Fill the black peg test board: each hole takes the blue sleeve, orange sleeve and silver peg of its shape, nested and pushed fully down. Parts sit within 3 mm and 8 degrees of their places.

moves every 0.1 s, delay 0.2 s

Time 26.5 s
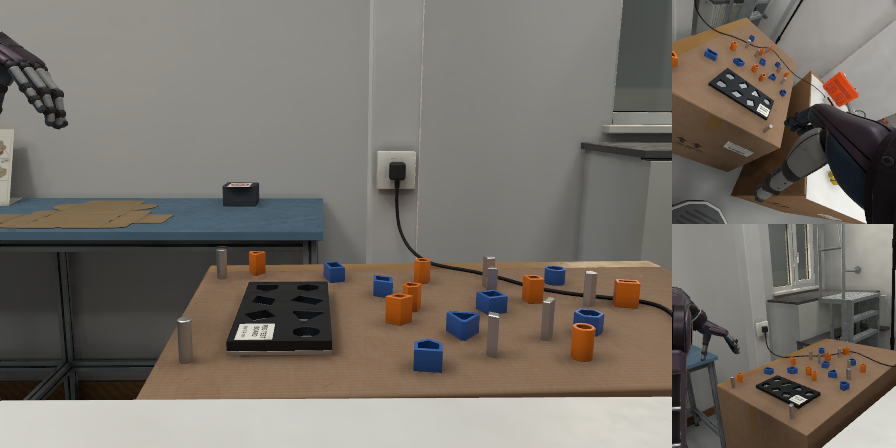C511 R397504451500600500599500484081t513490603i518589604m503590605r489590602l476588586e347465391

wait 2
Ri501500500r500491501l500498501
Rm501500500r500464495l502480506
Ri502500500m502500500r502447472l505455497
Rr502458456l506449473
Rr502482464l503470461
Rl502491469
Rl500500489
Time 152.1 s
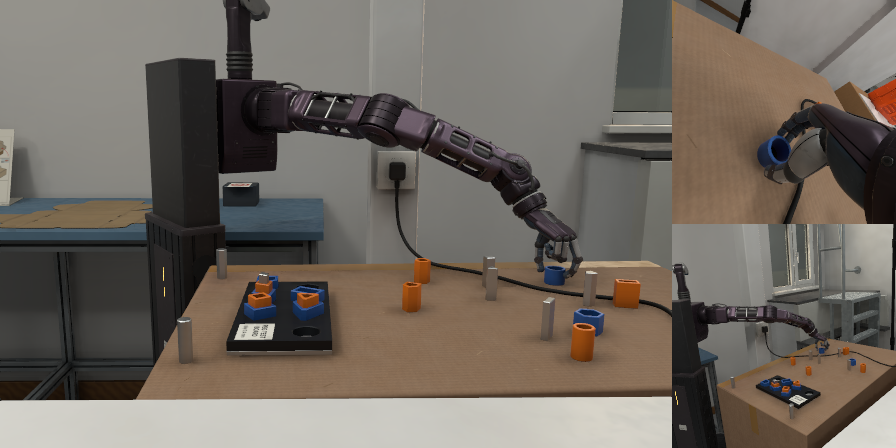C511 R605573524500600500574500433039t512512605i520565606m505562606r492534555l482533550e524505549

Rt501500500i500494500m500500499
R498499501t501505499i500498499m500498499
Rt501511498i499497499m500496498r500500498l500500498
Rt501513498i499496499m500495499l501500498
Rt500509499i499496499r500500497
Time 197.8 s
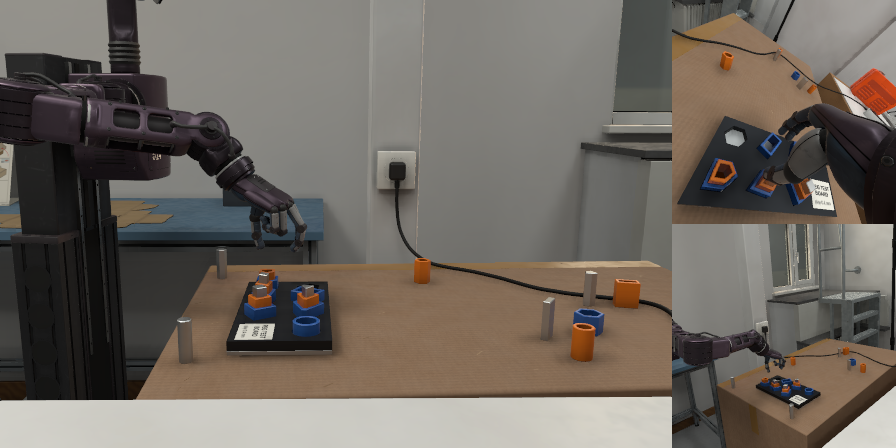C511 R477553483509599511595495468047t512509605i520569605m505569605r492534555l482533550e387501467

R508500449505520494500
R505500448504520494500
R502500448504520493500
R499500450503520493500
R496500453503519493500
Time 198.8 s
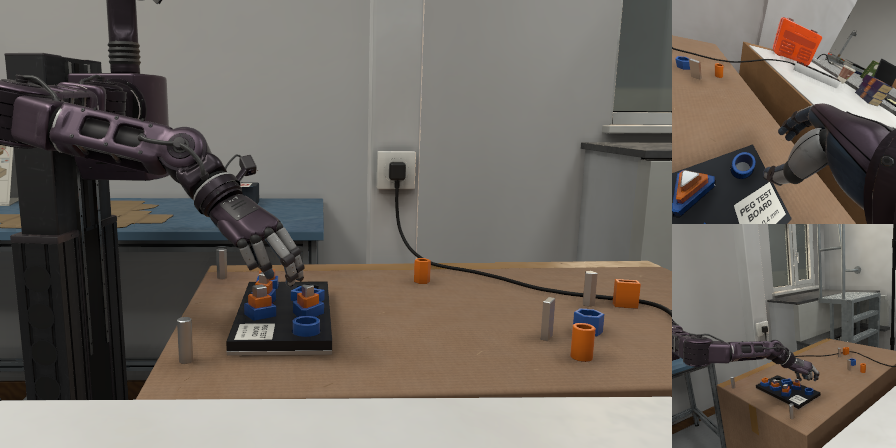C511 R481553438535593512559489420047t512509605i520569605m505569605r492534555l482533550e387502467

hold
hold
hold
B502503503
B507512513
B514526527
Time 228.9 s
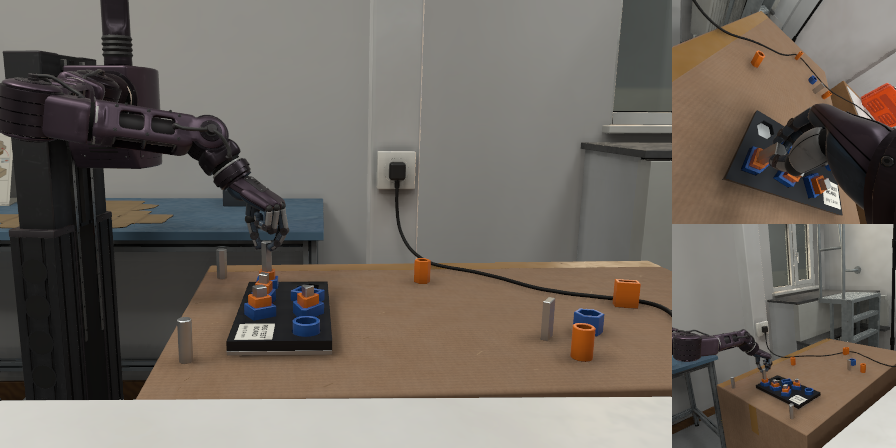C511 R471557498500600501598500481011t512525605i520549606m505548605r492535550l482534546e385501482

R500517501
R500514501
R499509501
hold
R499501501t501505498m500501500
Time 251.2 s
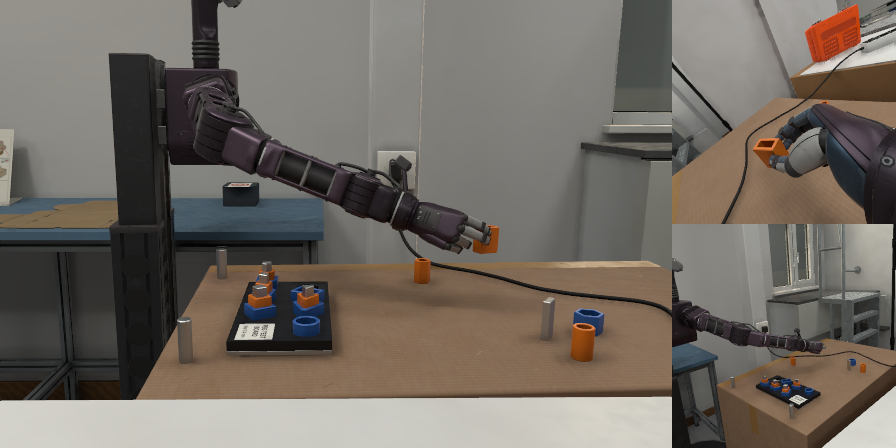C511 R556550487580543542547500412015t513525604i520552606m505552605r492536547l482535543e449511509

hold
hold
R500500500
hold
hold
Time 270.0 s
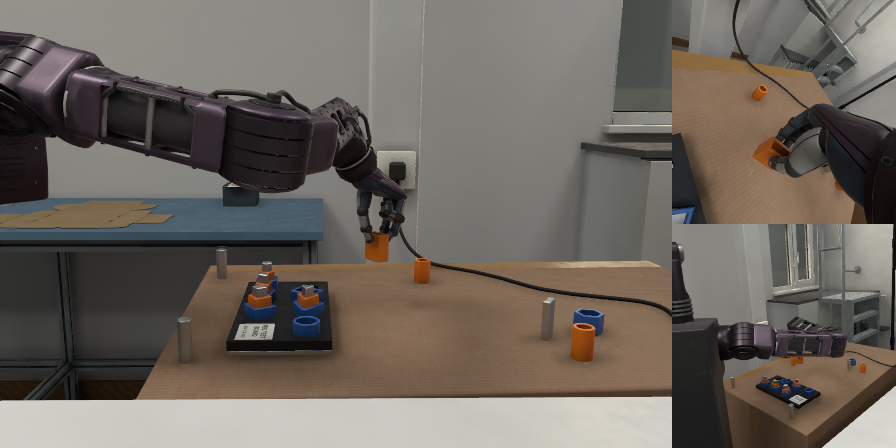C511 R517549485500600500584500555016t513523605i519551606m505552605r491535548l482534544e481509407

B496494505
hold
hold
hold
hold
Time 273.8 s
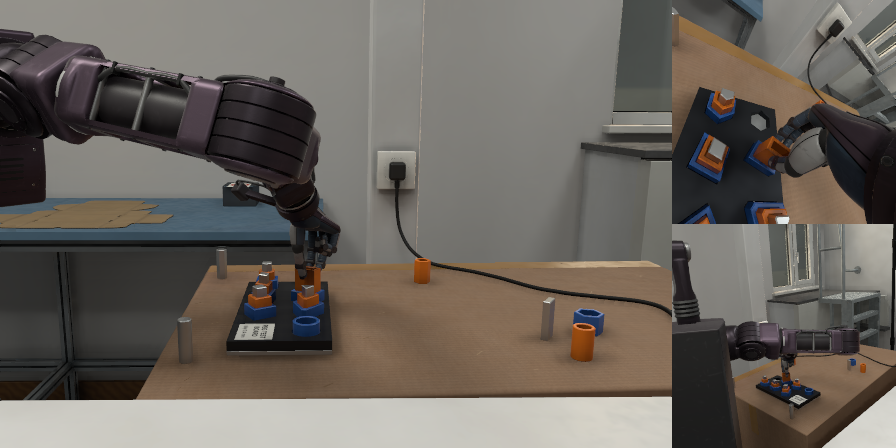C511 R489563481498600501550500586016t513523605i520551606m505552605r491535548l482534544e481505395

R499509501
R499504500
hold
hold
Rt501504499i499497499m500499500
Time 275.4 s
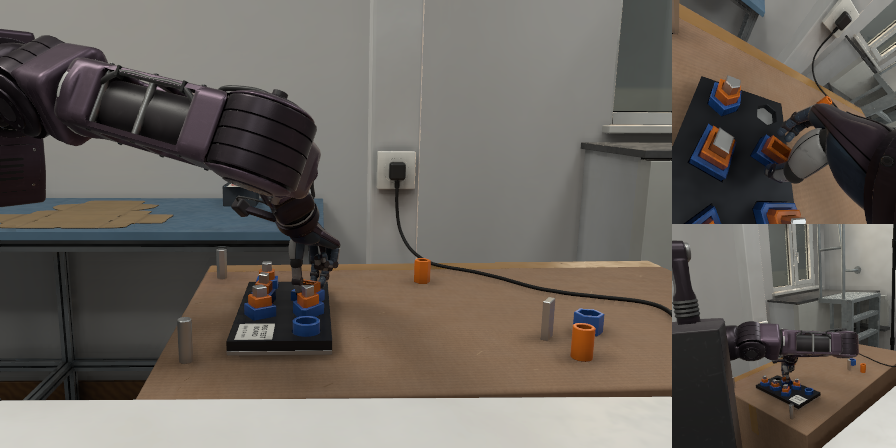C511 R489569481498600501550500586041t512513605i520566606m505566605r491533553l482534548e481508395

R502474500501506501500l501500501
R507467498501512502500r500501501
R516468495502517503500
R527475491502520503500r500501501l500499501
R536485489503521503500
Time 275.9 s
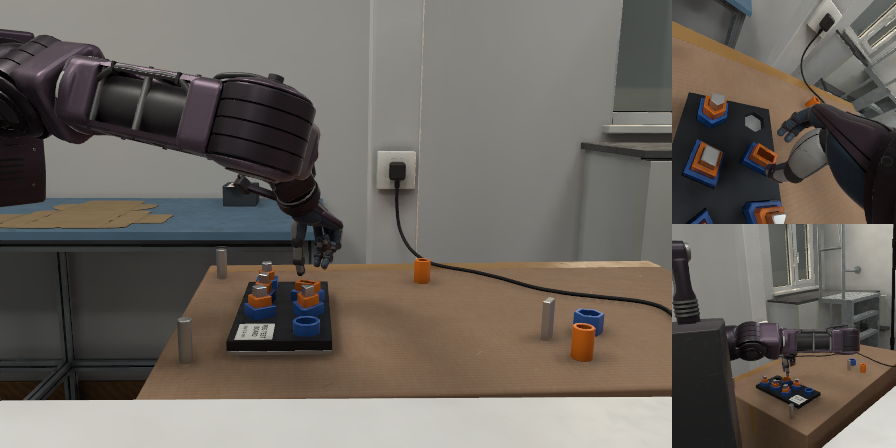C511 R491559481497600502559500581040t512513605i520566606m505566605r492533555l482533549e481505394

R541493487503521503500
R542498487503521502500
R543499486503521502500
R542500486503521502500
R542500486504521502500
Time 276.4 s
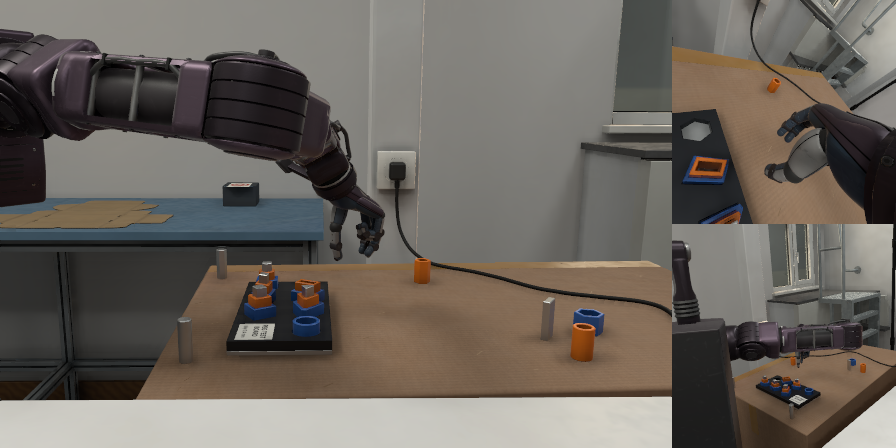C511 R508554475494599509582500557040t512513605i520566606m505566605r492534555l482533550e480500392

R541500487504521501500
R542500487504521500500
R542499487503521500500
R541500487503521500500
R541500487504521500500
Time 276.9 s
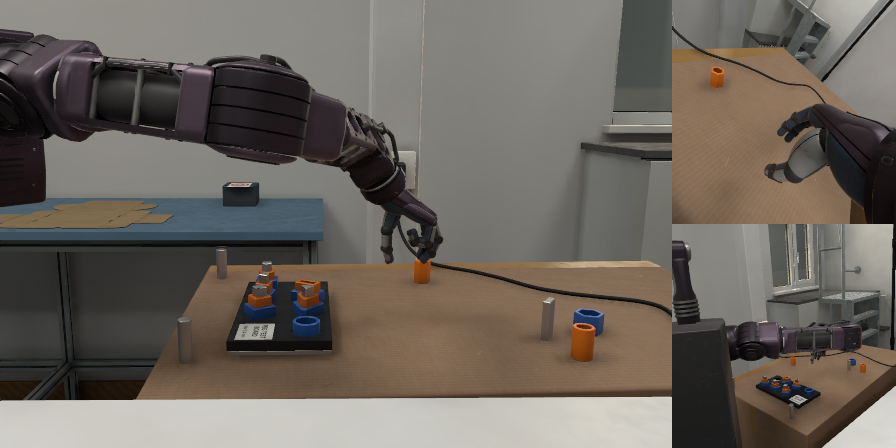C511 R528554468495598517597500526040t512513605i520566606m505566605r492534555l482533550e481501393

R541500487504521500500
R541499486504521500500
R541499487504522499500e506511519
R541499487504522498500
R541499488504521498500
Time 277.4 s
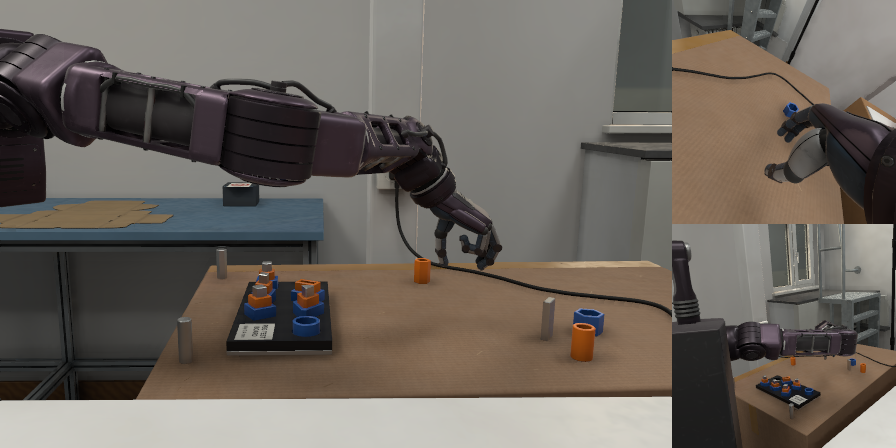C511 R548554462501597524600501492040t512513605i520566606m505566605r492534555l482533550e482506398

R541500487503521498500
R541500487503521498500
R538503488503520498500
R531510490503519497500
R521516494502516497500
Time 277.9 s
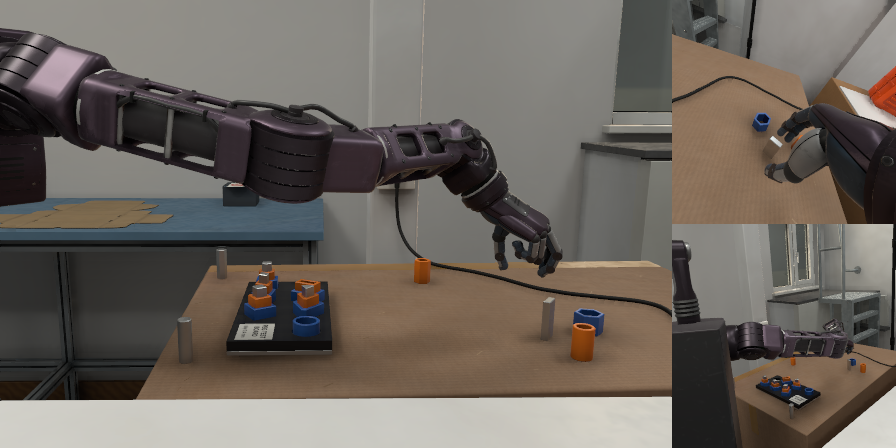C511 R568554455512595528591501459040t513513605i520566606m505566605r492534555l482533550e486512411

R510518497501511498500
R503514499501506498500
hold
hold
hold
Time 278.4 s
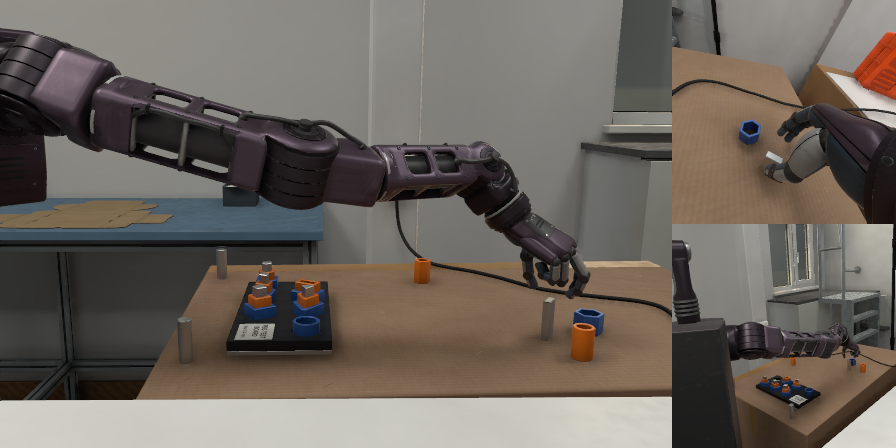C511 R576561453519594528582501442040t513513605i520566606m505566605r492534555l482533550e487515423

hold
hold
hold
R498499500
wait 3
R498505500t500505500i499494500m500495500
R497511500
R497515500t500505500i500494500m500495500
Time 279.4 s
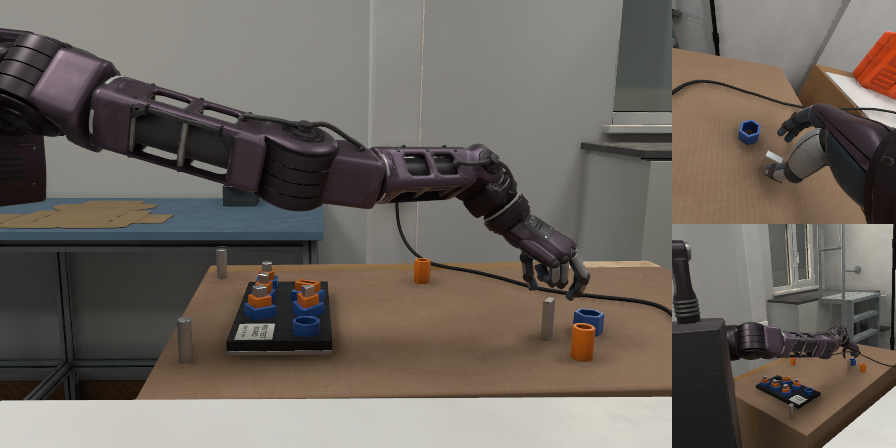C511 R576561453520594528582500442040t513513605i520566606m505565605r492534555l482533550e487515423

R498513500t500501500i500499500m500499500
Rt500505499i500497499m500497499r500500499l500500499
R498503500499499500500t500503500i500499500m500498500r500499500l501500500
Rt500504500i500497500m500498500r500499500
Rt500499500i500501500m500501500r500500501
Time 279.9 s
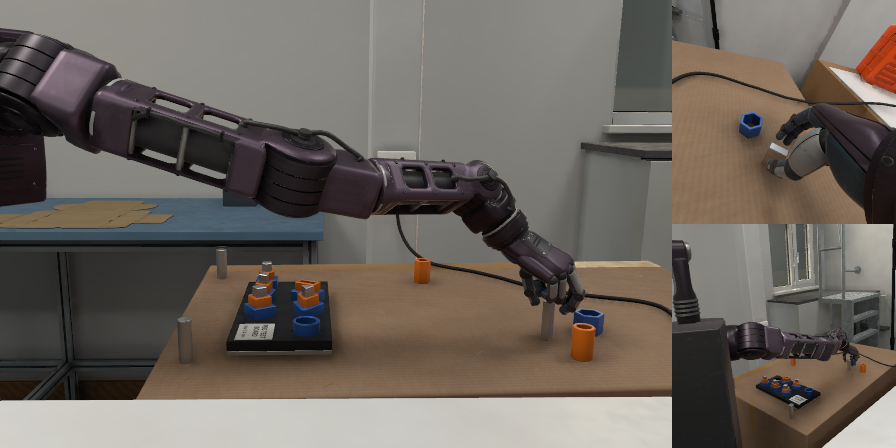C511 R576566453520594528582500442026t513520604i520558605m505559605r492534555l482533550e486518424

Rt500499500i500501500m500500501
Rt500504500i500495500m500496500
Rt500504500i500495500m500495500
Rt500505500i500495500m500494500
Rt500504500i500495500m500495500
Rt500504500i500495500m500495500
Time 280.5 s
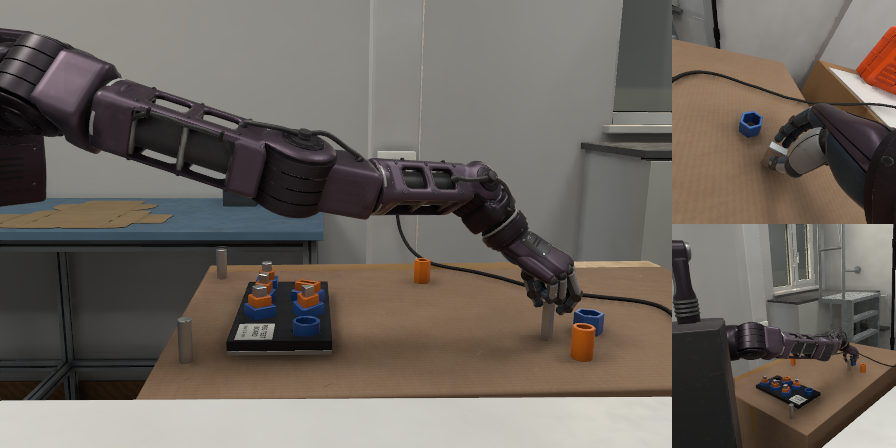C511 R576567453519594528582500443018t513524604i520554605m505555605r492534556l483532550e486518424

Rt500504500i500494500m500495500
Rt500504500i500494500m500495500
Rt500499500m500494500
Rt500503499i499498499m500499499
Rt501509497i499497498m500498498r500500499l500500499
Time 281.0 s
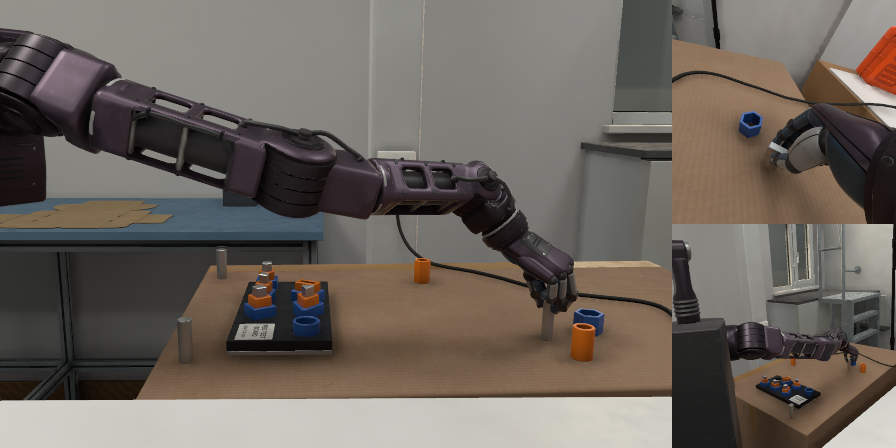C511 R576567453520594528582500443008t513527605i520547606m505548606r492534556l483532550e486518424

Rt501515495i499496498m500497497r500500497l500500498
Ri499495498m499495498
R498493500500499500500t501512496i499494498r500500497l501500498
R498483500500497500500l501500498
R496471501500492500500m500494497r500500498
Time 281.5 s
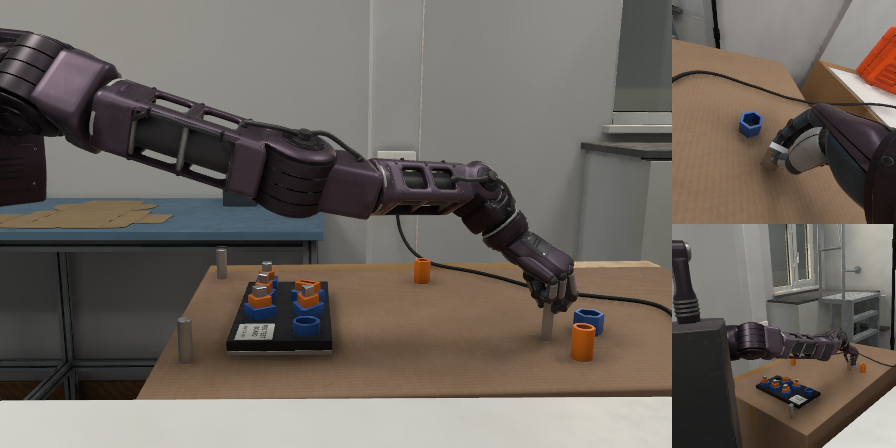C511 R576567453519594528582500443006t513529604i520547605m505548605r492533553l482533548e486518424

R492462503500486500500r500500498l500500498
R485459506500481500500
R476461511501479500500r500500498l500500498
R467470516501478500500e496483464
R460480520500478501500
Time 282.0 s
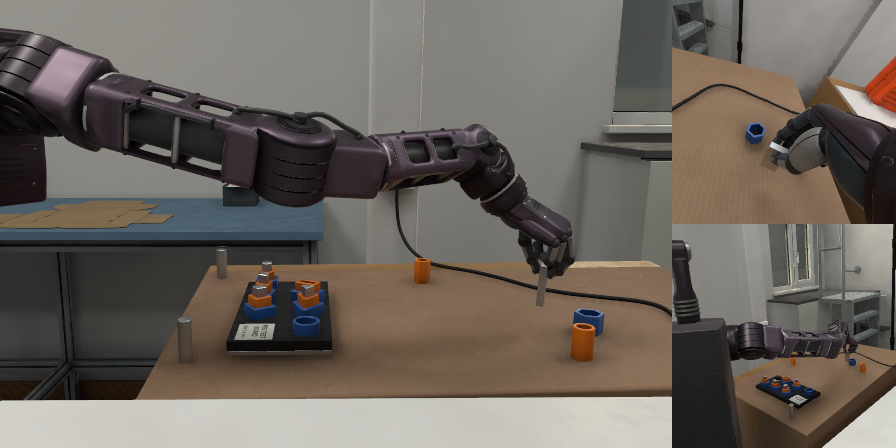C511 R571551455513594531593500462006t513529604i520547605m505547605r492533550l482533545e486512413

R455490522500477501500r500501498l500501499
R453495523500477501500
R454498522501477501500
R454500522501478501500
R454500523500477501500
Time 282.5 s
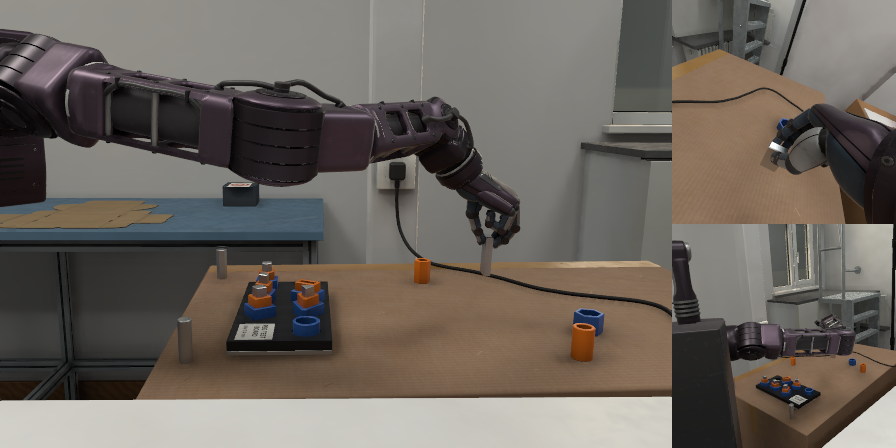C511 R554545464503594533600499494006t513529604i520547605m505547605r492534548l482534544e484506401

R454500524500477501500r499501499l500501499
R454499524500477501500
R454500523501478500500
R454500523501478500500
R454500523500478501500t502512496r500501500
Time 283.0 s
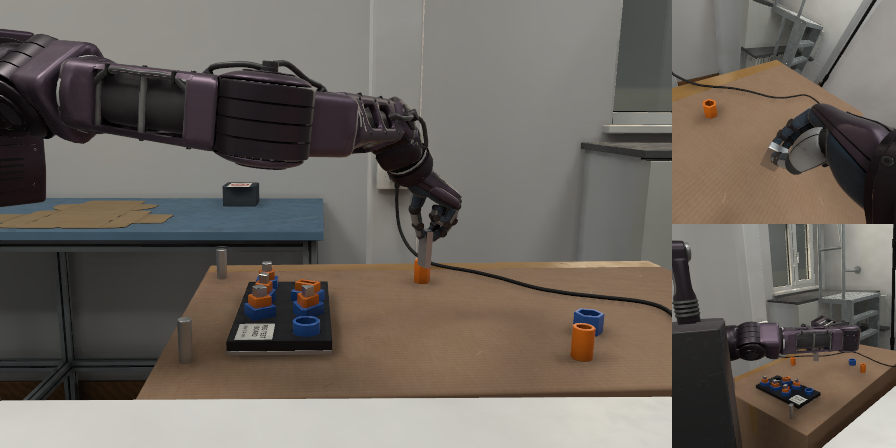C511 R531546476489594532595500532006t513529604i520547605m505547605r491535547l482535543e481501394

R454499524500477501500
R455499524500477501500
R456499523501478500500
R458500521500480500500
R464499518500483500500
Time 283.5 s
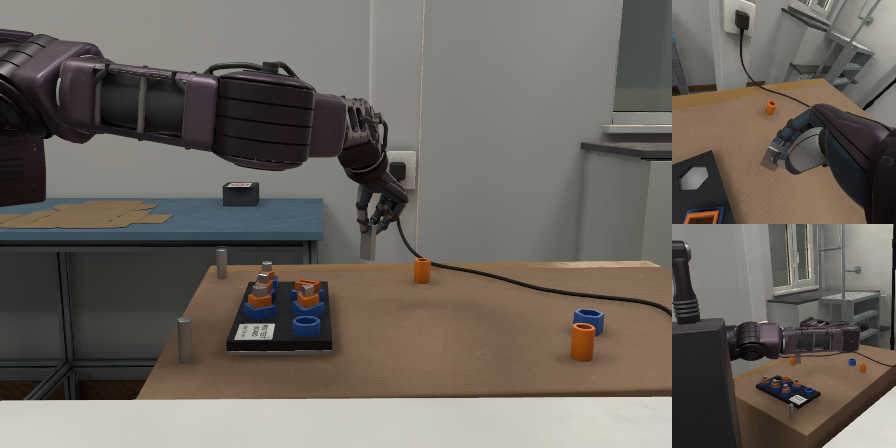C511 R512546485479594527579500561006t513529604i520547605m505547605r491536547l482535543e481502395

R474500514500487501500
R484499509500492501500
R492500504
R497499501500499500500
hold
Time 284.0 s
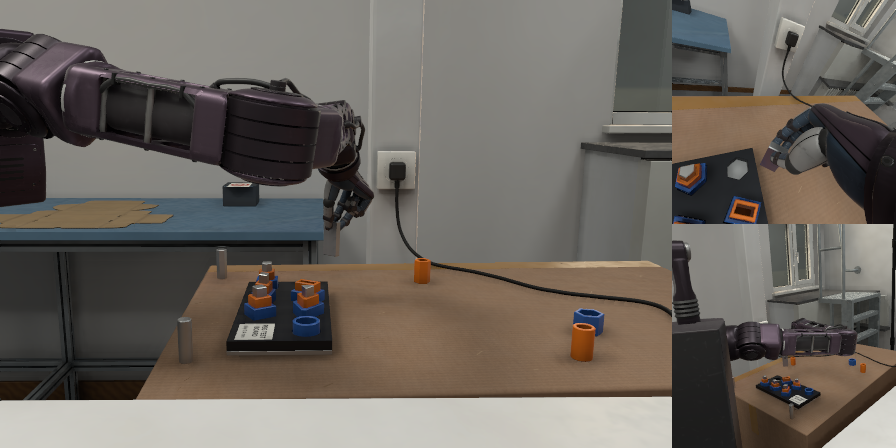C511 R499546492473594521564501577006t513529604i520547605m505547605r491536547l482535543e483506398

hold
R499500500
B500500499
B500500489
B500499472
B500499454
B500498446
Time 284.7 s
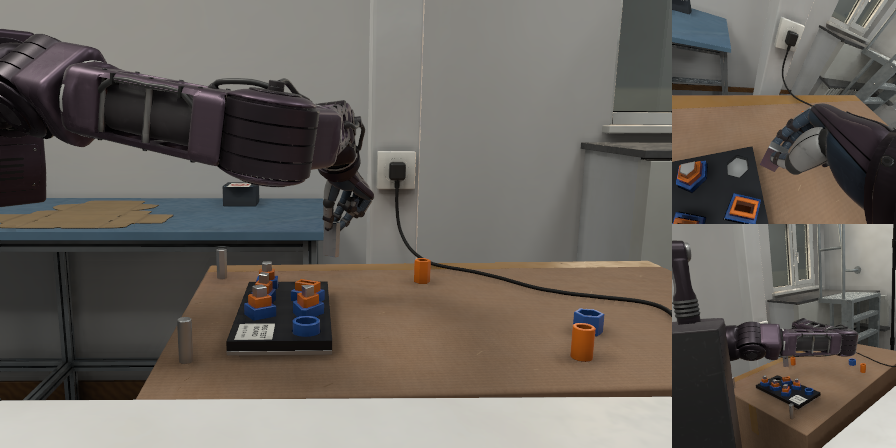C511 R500546490474594522565501576006t513529604i520547606m505547605r491536547l482535543e482506397

B500498449
B500499463
B499500482
hold
hold
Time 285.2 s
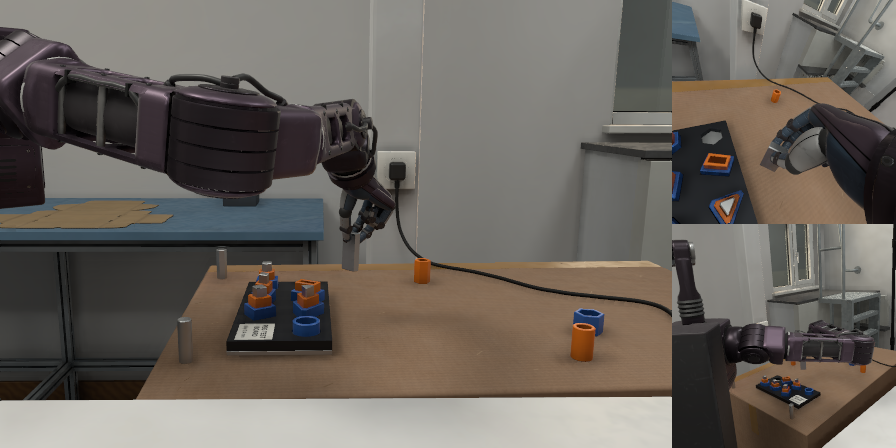C511 R506546468478594526576500564006t513529604i520547606m505547605r491536547l482535543e474506379

hold
hold
hold
hold
R493499505500497500500
R487499510500494500500
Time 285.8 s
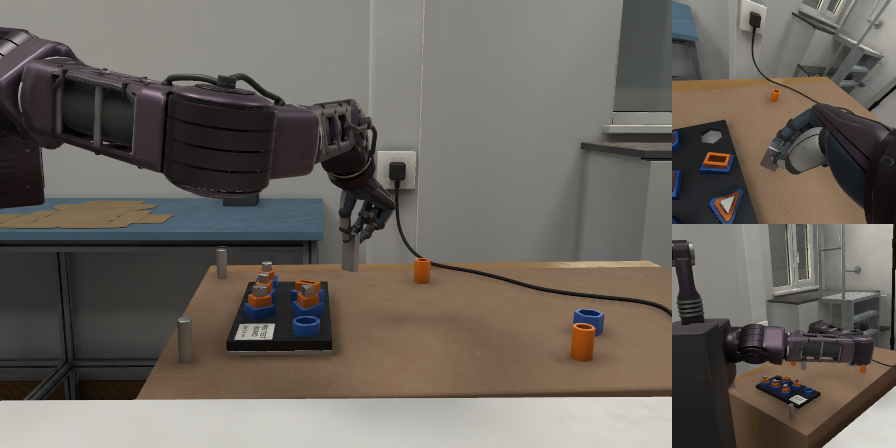C511 R506546468478594526576501565006t513529604i520547606m505547605r491536547l482535543e474506378

R479499516500489500500
R474500520500486500500
R470500524500484500500
R469501525500483500500
R473507521500483500500
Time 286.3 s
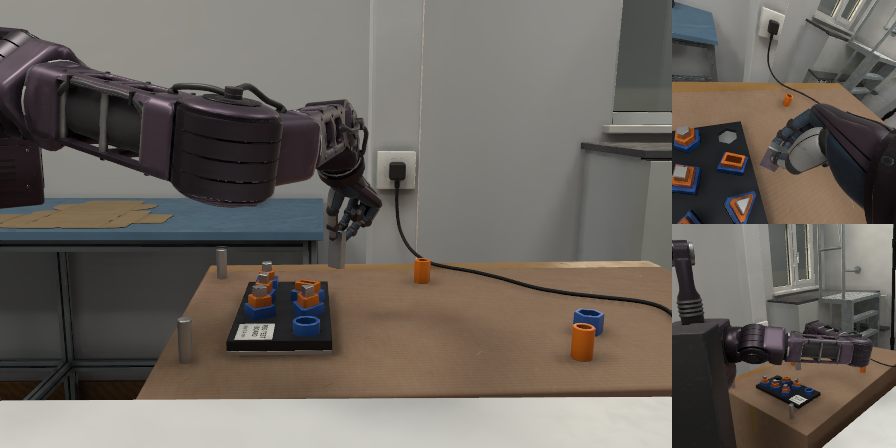C511 R500546473475594523568501573006t513529604i520547606m505547605r491536547l482535543e475509381

R480513516501486500500
R489517509500490500500
R495515504500495500500
R498509501
Rt502511497i498493497
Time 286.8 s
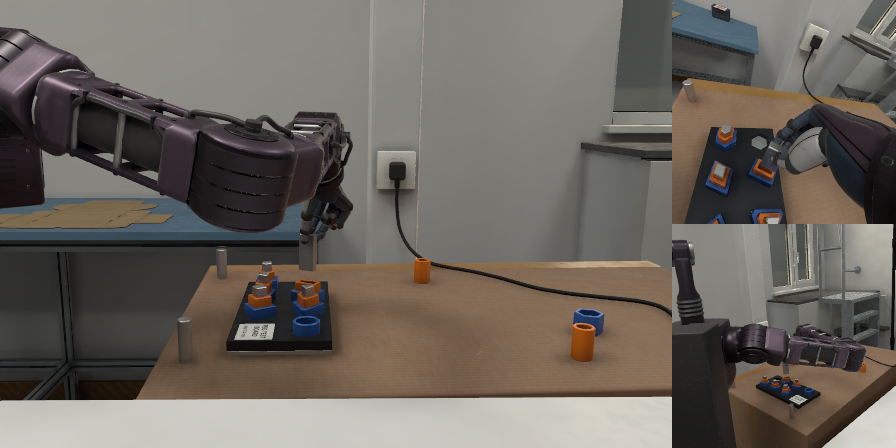C511 R489550481470594516549500587006t513529604i520547606m505547605r491536547l482535543e477516388

hold
hold
R500501499502502499500
R500503499504503498500
R500504499
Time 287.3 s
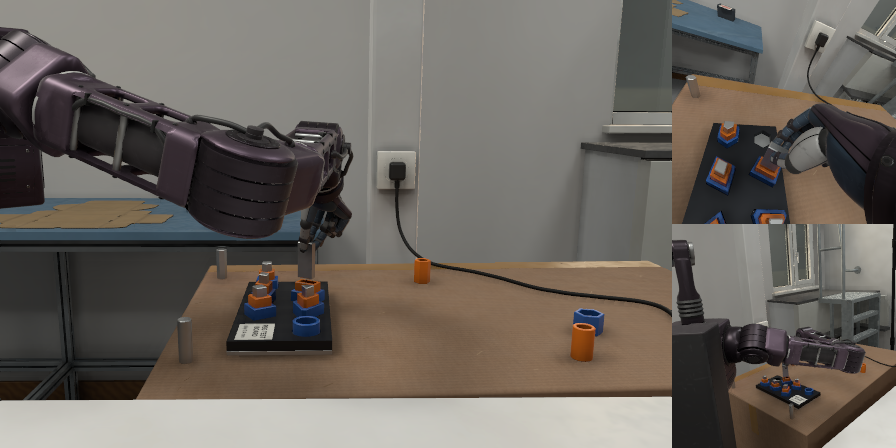C511 R489552481470594516548500588006t513528604i520547605m505547605r491536547l482535543e477517388

R499505500
R499506501
R499508501
R499511501
R499514500
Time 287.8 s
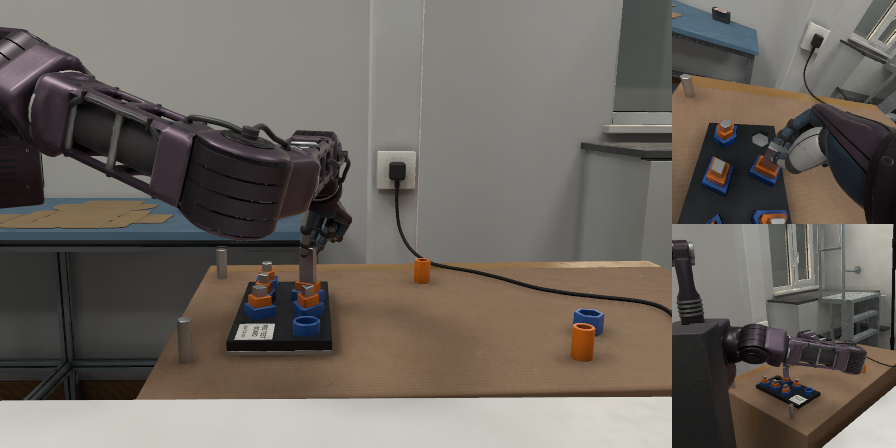C511 R489554481472594520550496587006t513528604i520547605m505547605r491536547l482535543e476517386

R499517500
R499517500
R499517500
R499514501
R499509501
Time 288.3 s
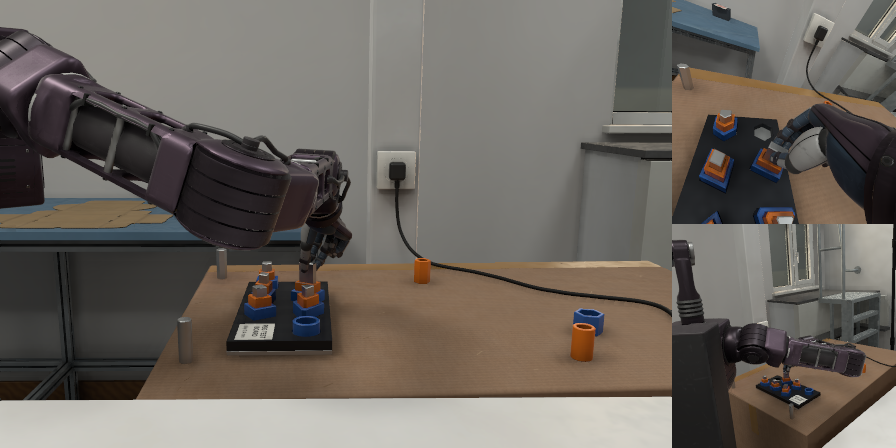C511 R489561481472594520550497587006t513528604i520547605m505547605r491536547l482535543e475519387

hold
hold
Rt500506498i500497499m500498499
Rt499500500i500499500m500500501
Rt500498500i500502500m500502500
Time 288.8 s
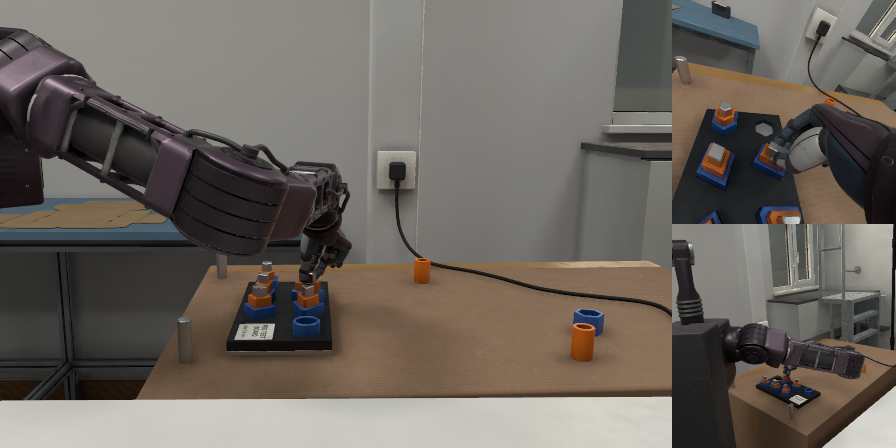C511 R489564481472594520550496587006t513528605i520547605m505546604r491536547l482535543e475521387

Rt500496500i500504500m500505500
Rt500491500i501513500m500513501r500500501l500500501
Rt500479499i500522500m500526501r500497503l500499504
R499501500t500481500i500522500m499528501r500499505
Rt500488500m500518500r500499503
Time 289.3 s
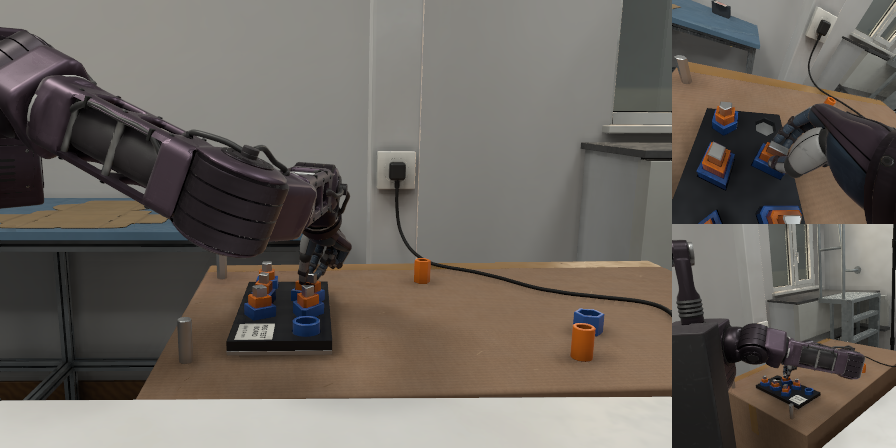C511 R489565481472594520550496587022t513520605i520556605m505554604r491535548l482535543e475521387

Rm500505500r500500502l501499503
Rm500499501r500500502
R499494501l501499502
R499484501r500500502
R505475498501504500500m500499500r500500502l500500501
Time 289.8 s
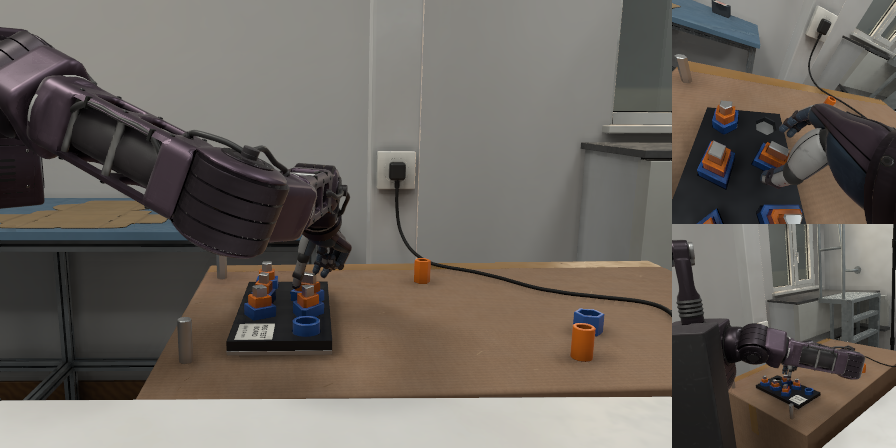C511 R489565481472594520550496587057t513505605i520574605m505575605r491534553l482533548e474521387

R515471492502511500500
R527477485504517500500
R538487480505520500500r500500501
R544496477505521501500
R547500476504522501500
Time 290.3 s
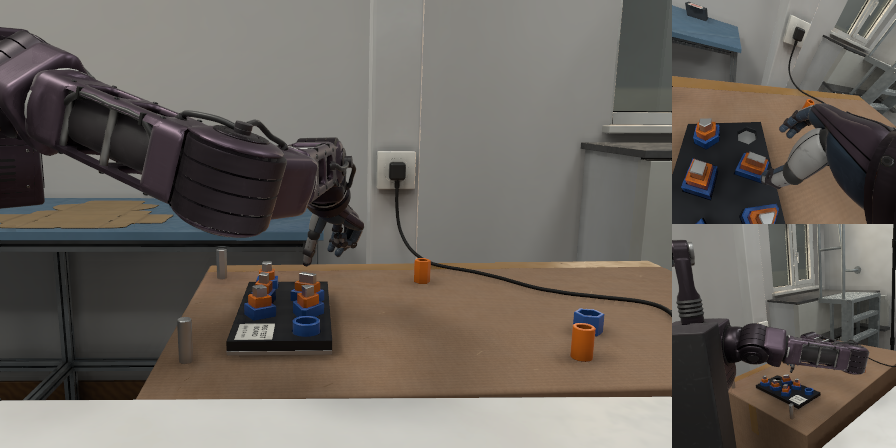C511 R496555477475593527562494578057t513505605i520574605m505574605r492534555l482533550e475516384

R547500476504522500500
R546500477504521498500
R546500477504521498500
R546500476504521498500
R546500477504521498500
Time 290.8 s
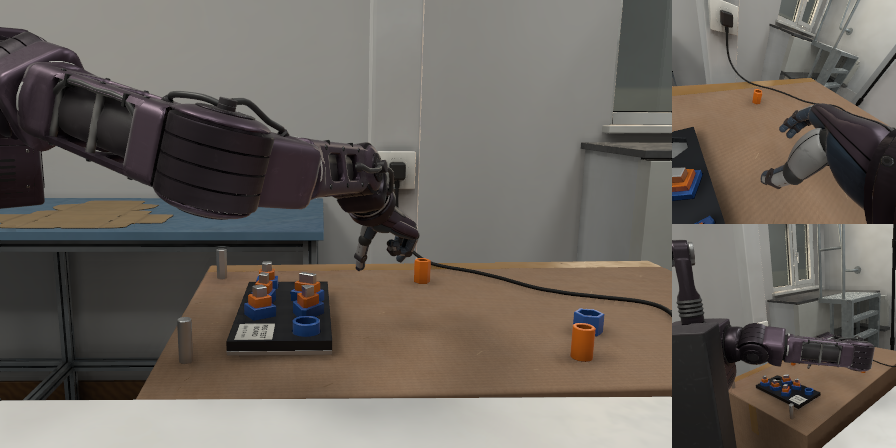C511 R519554466487590541585489552057t513505605i520574605m505574605r492534556l482533550e472511378

R545500477504522498500
R546500478504522498500
R546501477504522497500
R546500478504521497500e504511511
R546500477503522496500
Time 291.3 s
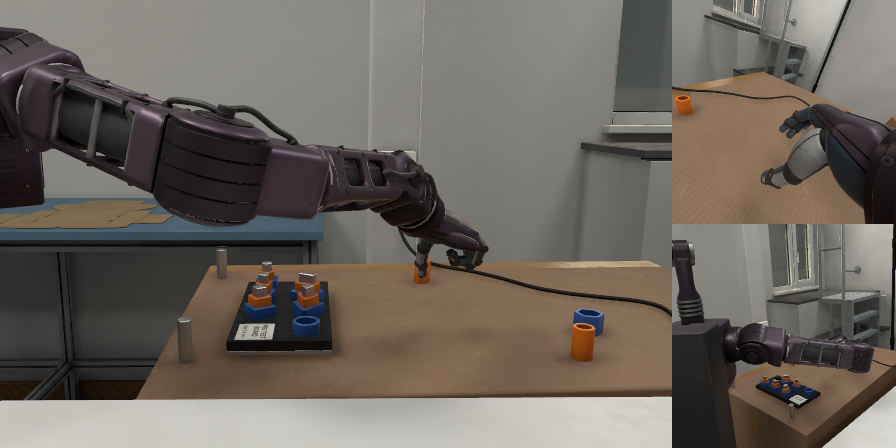C511 R541554455505588548597484519057t513505605i520574605m505574605r492534556l482533550e472512378

R546500478503522496500
R546500478503522496500
R546500478503522496500
R546500479503522496500
R542505481502521496500
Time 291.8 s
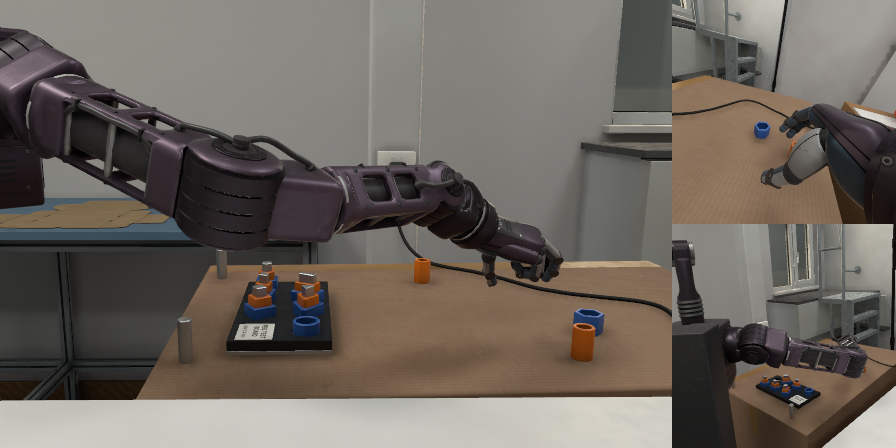C511 R566554443528583547596479481057t513505605i520574605m505574605r492534556l482533550e475520388

R534514485502519496500
R523520490501516497500
R511522496500511497500
R503516500499506498500
R498509501
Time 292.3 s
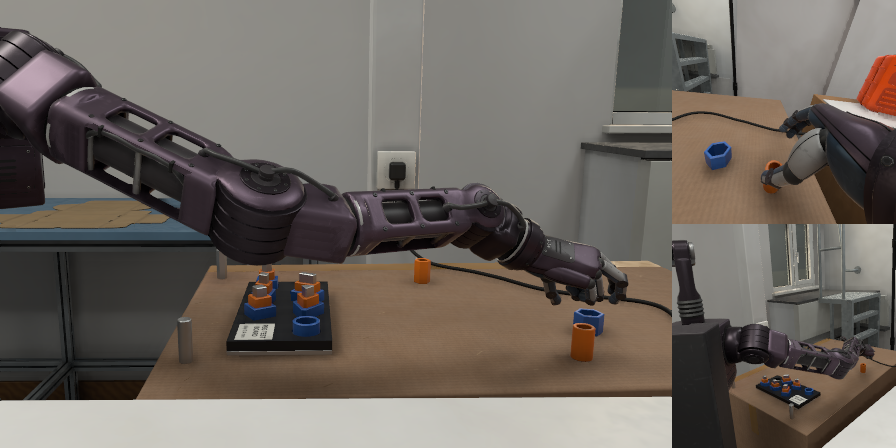C511 R581560435543581541587476456057t513505605i520574605m505574605r492534556l482533550e478525401

hold
hold
R499499501
hold
hold
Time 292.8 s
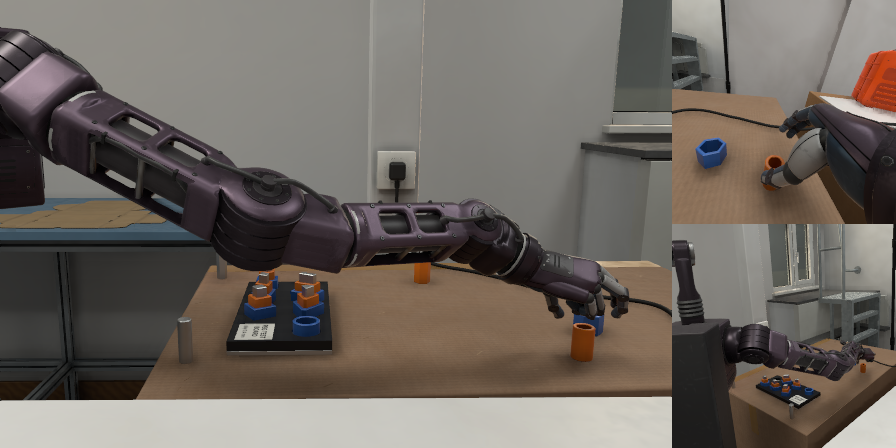C511 R581563435546580538585474454057t513505605i520574605m505574605r492534556l482533550e478528404

R498509501t500504500i500495500m500495500
R497519501501501500500
R497525501i500495500m500495500
R498521501t500503500i500496500m500496500
R499513500t500503500
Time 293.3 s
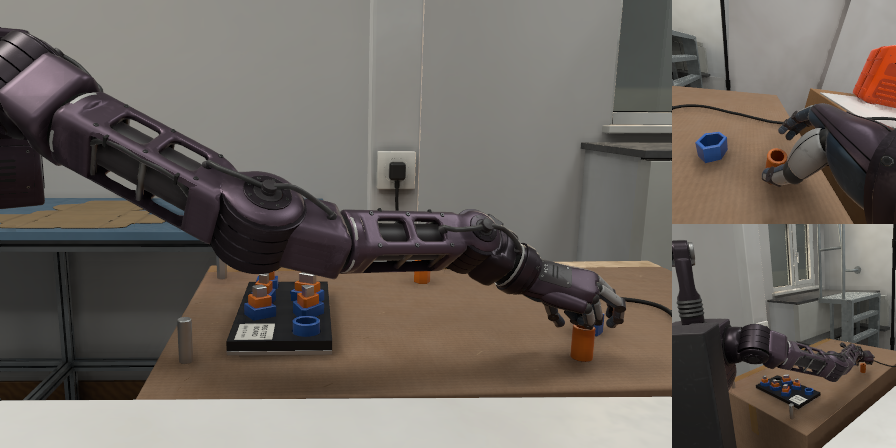C511 R581568436546580539585474453049t513508605i520570605m505570605r492534556l482533550e478529406

Rt500503500
Rt500504500i500498500m500498500r500500499
Rt500502500i499500500m501500500r500501500
Rr500500501
Rt499505500i500495500m500495500r500500501
hold
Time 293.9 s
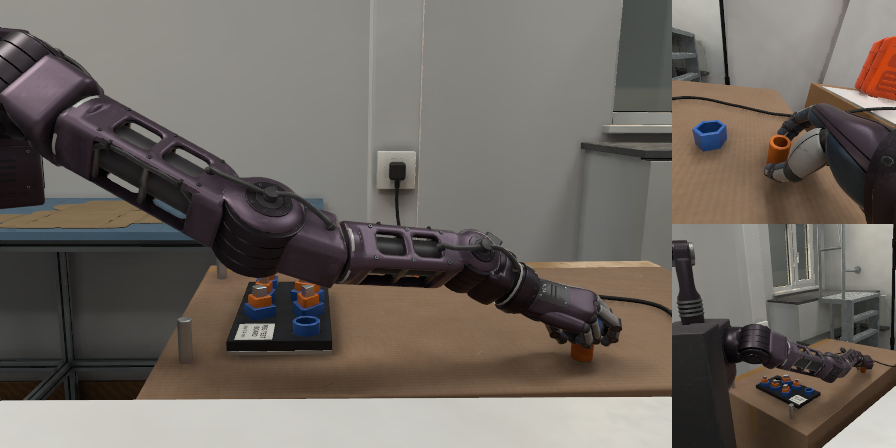C511 R581573436546580539584474453041t513513605i520566605m505566605r492534555l482533550e478531409

Rt500505500i500495500m500495500
Rt500505500i500495500m500495500
Rt500505500i500495500m500495500
Rt500505500i500495500m500495500
Rt500501500i500499500m500495500
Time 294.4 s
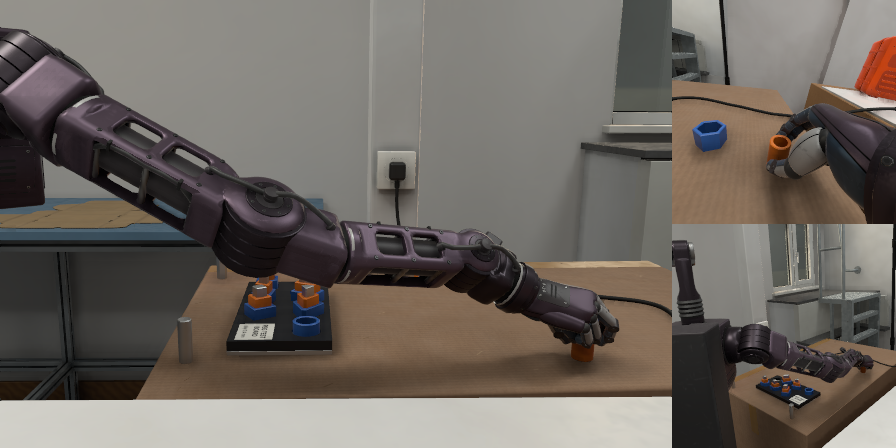C511 R581573436546580539584474453027t513519605i520559605m505559605r492534556l482533550e478531409

Rt500504499i500498499m500499499
Rt501509498i500496499m500498499r500500499
Rt501514497i499494499m500496498r500500497l501500498
R498493501t501514497i499493499m500494498
R497484501r500500497l501500498
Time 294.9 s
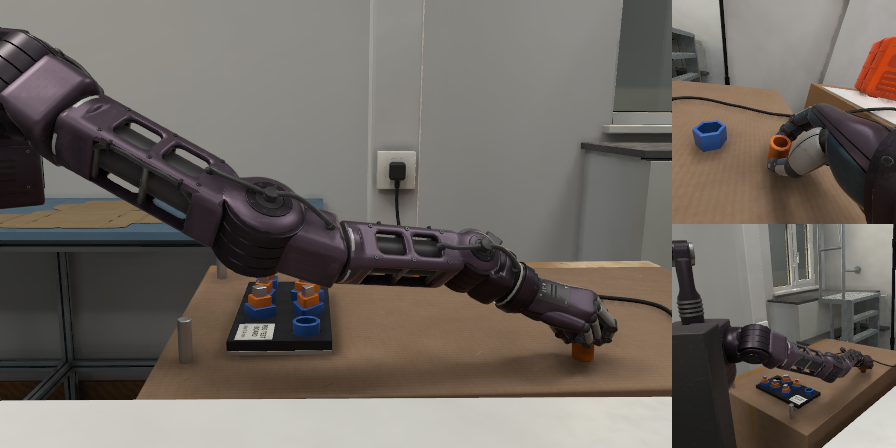C511 R581572436546580539584474453024t513521605i520557605m506557605r492534555l482533550e478531409

R487479501i499493498m499493498l501500498e496497475
R469483504r500500498e488501460
R455491506t501513496r500500498l500500498
R450498507
R460506506m500494498r500500498l500500498
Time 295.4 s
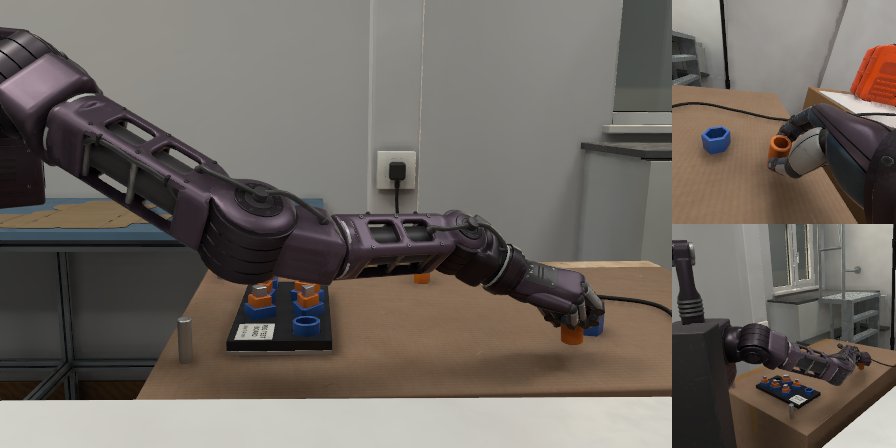C511 R575566437546580538584474453022t512521605i520556605m505556605r492534552l483533546e476530401

R475513504
R489514502r500501498l500501499
hold
hold
hold
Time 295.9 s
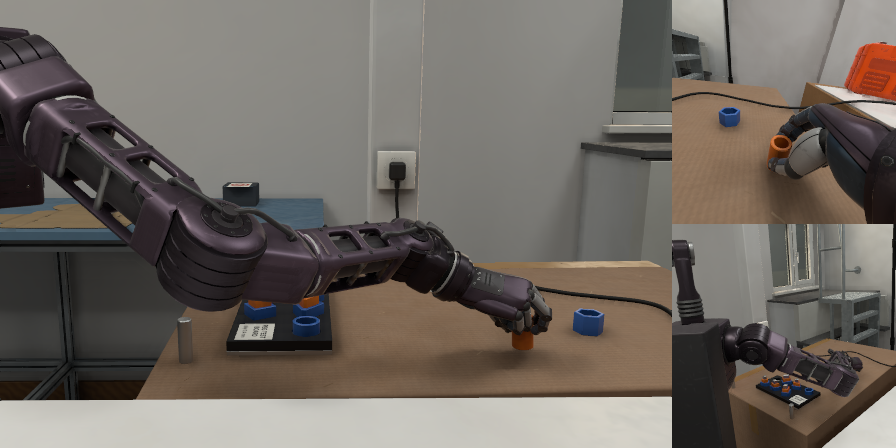C511 R561570439546580539584474453022t512521604i520556605m505556605r492534549l482533544e469534390

R499503501500500504500r500501499l500501499
R500505502500500507500
R500505502
R500503502
R499501501r499501499l500501500
hold
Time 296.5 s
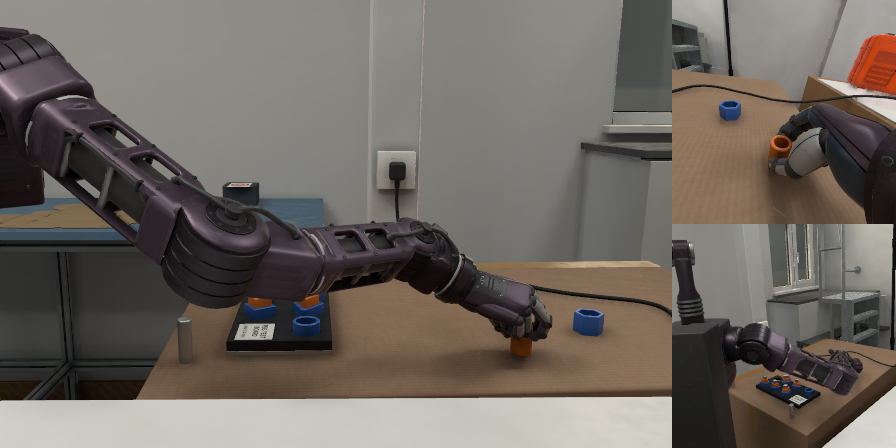C511 R562572439541582539586480453022t512521604i520556605m505556605r492535548l482534543e470533391

hold
Rt501507499i500497499m500497499
Rt500499500i500499500m500499500r501500500l500499500
Rt500498500i500502500m500502500
Rt500496500i500504500m500504500
Rt500491500i500511500m500512500r500499502l500500501
Rt500489500i500513500m500513500r500498503l501498502
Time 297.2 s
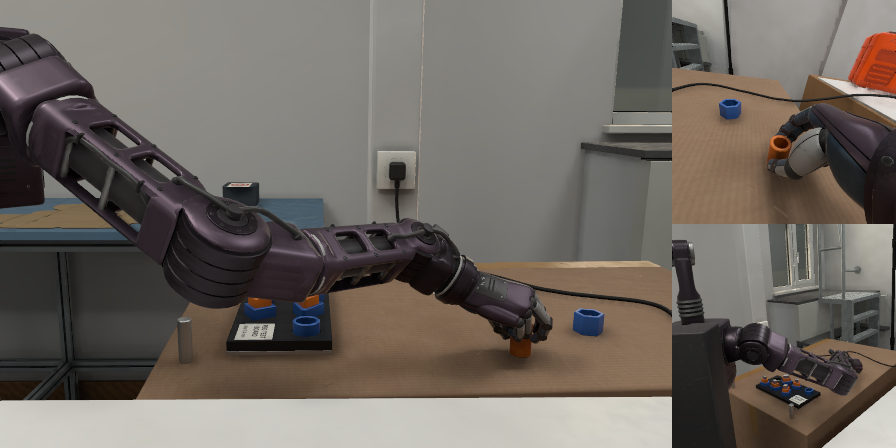C511 R562573439541583539586480453026t512519605i520557605m505557606r492536547l481535543e470534392

Ri500509500r500498505l501499504
Rr499500504
Rr499500502l500500502
Rt501500500r500500502l500500501
R499494500l500500501
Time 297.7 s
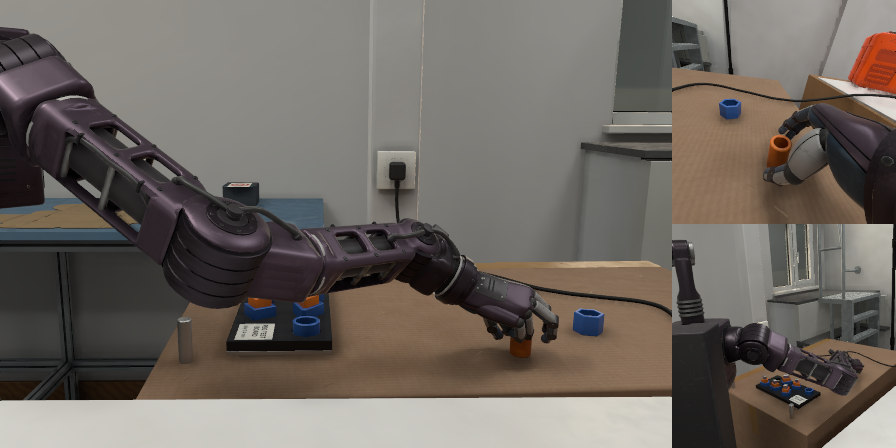C511 R562573439541583539586480453050t512508605i520571605m505571605r492534552l482533546e470534392

R499484500r500500502l500500501
R499477500498500502500r500500502l500500501
R499476501495499505500l500500501
R500481502492498508500l500500501
R501488502489497511500l500500501
